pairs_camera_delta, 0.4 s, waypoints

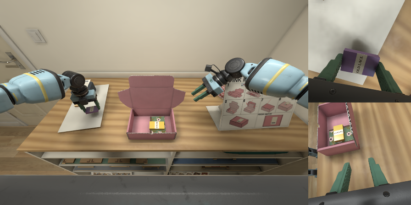R 220 -34 585, -64 54 55, -1 -72 70, 38. L -376 37 659, 0 70 72, 96 -20 20, 68. Base. Head 0 46. Camera 568, 0 -70 -72

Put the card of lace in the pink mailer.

R: position x=+0 y=+0 z=+0 | L: position x=+84 y=+29 z=-73 rotation rx=+0.2 ry=-17.6 rz=-18.0 grip=-6 | base forward=+0 left=+0 turn_left=+0.0
